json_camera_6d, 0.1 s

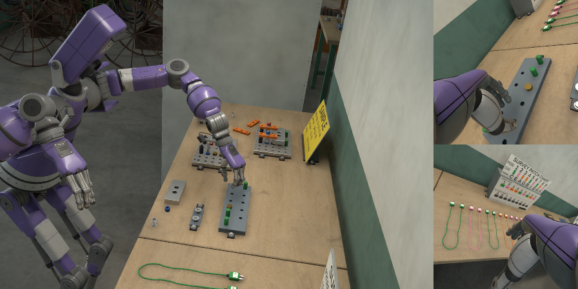R -351 116 1060, -7 87 48, 76 36 -54, 96, tips 15 -12 123, 21 106 124, 4 106 125, -13 107 122. L 50 136 1574, -8 87 48, -71 -39 59, 30, tips 15 -24 124, 24 -69 125, 6 -70 126, -10 -40 66. Base. Camera 954, 7 -87 -48
{"right": {"position": [-0.351, 0.116, 1.060], "rotation": [0.650, -0.329, 0.685, 0.756, 0.362, -0.545], "gripper": 0.096, "thumb": [0.015, -0.012, 0.123], "index": [0.021, 0.106, 0.124], "middle": [0.004, 0.106, 0.125], "ring": [-0.013, 0.107, 0.122]}, "left": {"position": [0.050, 0.136, 1.574], "rotation": [-0.698, 0.300, -0.650, -0.712, -0.389, 0.585], "gripper": 0.030, "thumb": [0.015, -0.024, 0.124], "index": [0.024, -0.069, 0.125], "middle": [0.006, -0.070, 0.126], "ring": [-0.010, -0.040, 0.066]}, "base": [0.000, 0.000, 0.000]}

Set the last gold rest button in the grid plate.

{"right": {"position": [-0.351, 0.115, 1.059], "rotation": [0.650, -0.330, 0.684, 0.757, 0.361, -0.545], "gripper": 0.096, "thumb": [0.015, -0.012, 0.123], "index": [0.021, 0.106, 0.124], "middle": [0.004, 0.106, 0.125], "ring": [-0.013, 0.107, 0.122]}, "left": {"position": [0.054, 0.160, 1.529], "rotation": [-0.640, 0.329, -0.695, -0.765, -0.359, 0.534], "gripper": 0.031, "thumb": [0.015, -0.024, 0.124], "index": [0.024, -0.069, 0.125], "middle": [0.006, -0.070, 0.126], "ring": [-0.010, -0.040, 0.066]}, "base": [0.000, 0.000, 0.000]}
